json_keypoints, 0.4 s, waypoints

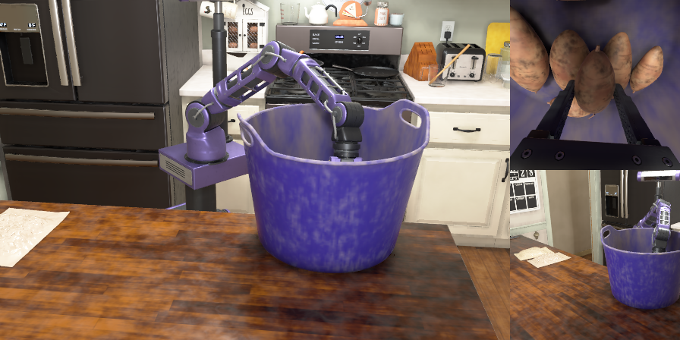R 694 -31 80, 25 -23 -94, 69 73 0, 56. Camera 1516 -977 707, -72 58 -38, 62 78 0
{"arm": {"points": [664.6, -3.4, 193.4, 668.3, -58.2, 80.2, 720.2, -3.2, 80.5]}}

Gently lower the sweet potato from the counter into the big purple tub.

{"arm": {"points": [664.6, -3.9, 193.0, 660.0, -67.5, 79.8, 728.3, 5.0, 80.1]}}
